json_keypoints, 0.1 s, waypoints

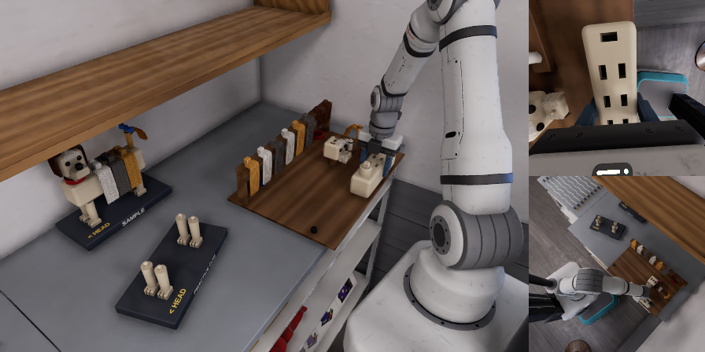R 403 -294 45, 0 0 -100, -99 -17 0, 58. Base. Camera -21 564 699, 58 -56 -60, -71 -71 -2
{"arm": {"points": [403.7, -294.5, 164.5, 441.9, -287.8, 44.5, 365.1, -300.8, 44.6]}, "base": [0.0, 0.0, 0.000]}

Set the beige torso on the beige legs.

{"arm": {"points": [404.6, -283.4, 177.5, 436.8, -277.5, 57.5, 372.0, -288.8, 57.6]}, "base": [-0.3, 0.0, 0.000]}
